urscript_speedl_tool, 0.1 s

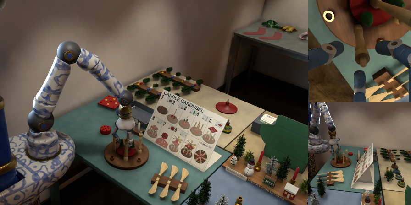R -51 1045 1370, 6 100 3, 100 -6 -2, 48, tips 0 -32 147, 28 16 147, -28 16 146. Base. Camera 1937, 4 51 86, 100 -9 0

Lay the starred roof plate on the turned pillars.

speedl(in_tool([0.026, -0.001, -0.192, 0.00, 0.00, 0.00]), a=5)
rq_move(168)
set_thumb([0.000, 0.000, 0.000])
set_index([0.000, 0.000, 0.000])
set_middle([0.000, 0.000, 0.000])
set_base([0.000, 0.000, 0.00])
